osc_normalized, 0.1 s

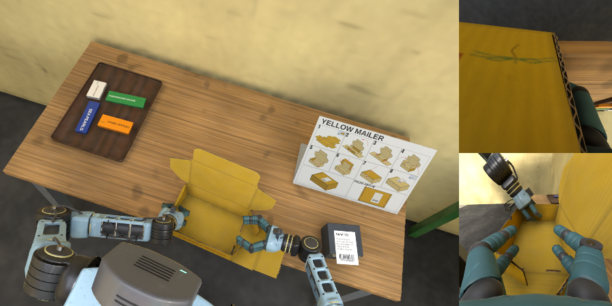R 403 -152 902, 1 98 -18, 100 -1 -1, 55, tips 19 -35 131, 19 36 132, -19 36 132, -19 -36 132. L 414 93 824, 58 4 -82, -3 100 2, 3, tips 18 15 129, 19 -4 125, -19 -7 126, -19 12 128. Base. Camera 20 -93 2085, 48 6 -88, 30 -95 10

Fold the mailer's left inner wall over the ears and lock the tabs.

[0.000, 0.000, 0.000, 0.000, 0.000, 0.000, 0.01, 0.000, 0.000, 0.000, 0.000, 0.000, 0.000, 0.000, 0.000, 0.000, 0.000, 0.000, 0.000, -0.001, -0.006, 0.000, 0.013, 0.002, -0.007, 1.00, 0.000, 0.000, 0.000, 0.000, 0.000, 0.000, 0.000, 0.000, 0.000, 0.000, 0.000, 0.000, 0.000, 0.000, 0.000]
